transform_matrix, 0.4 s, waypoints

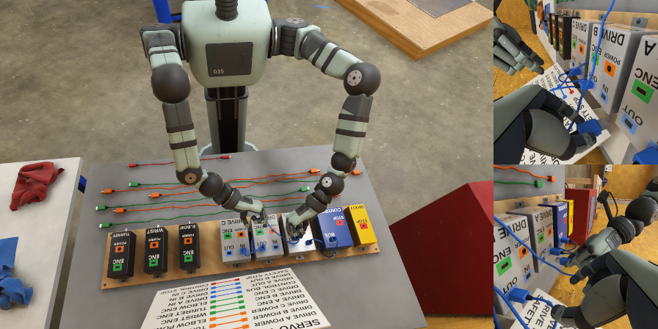R 614 38 995, 67 18 -72, -11 98 14, 21, tips 13 16 104, 13 62 105, 5 36 62, -8 34 56. L 650 160 963, 63 0 -77, -1 100 0, 6, tips 13 -26 104, 13 -52 105, 5 -38 52, -9 -36 47. Base. Camera 830 -54 1778, -48 10 -87, 12 99 4
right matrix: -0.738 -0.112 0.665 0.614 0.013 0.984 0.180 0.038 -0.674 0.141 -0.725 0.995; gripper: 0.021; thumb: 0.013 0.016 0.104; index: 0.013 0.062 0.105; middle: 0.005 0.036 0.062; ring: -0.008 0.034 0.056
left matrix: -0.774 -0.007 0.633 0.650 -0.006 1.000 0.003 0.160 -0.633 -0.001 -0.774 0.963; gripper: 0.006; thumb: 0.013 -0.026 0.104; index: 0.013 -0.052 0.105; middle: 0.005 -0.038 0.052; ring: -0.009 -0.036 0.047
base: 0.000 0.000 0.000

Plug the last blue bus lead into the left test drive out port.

right matrix: -0.739 -0.115 0.664 0.615 0.013 0.983 0.185 0.038 -0.673 0.146 -0.725 0.996; gripper: 0.020
left matrix: -0.745 0.005 0.667 0.658 0.005 1.000 -0.002 0.160 -0.667 0.002 -0.745 0.942; gripper: 0.000; thumb: 0.014 -0.035 0.102; index: 0.014 -0.043 0.103; ring: -0.008 -0.036 0.047
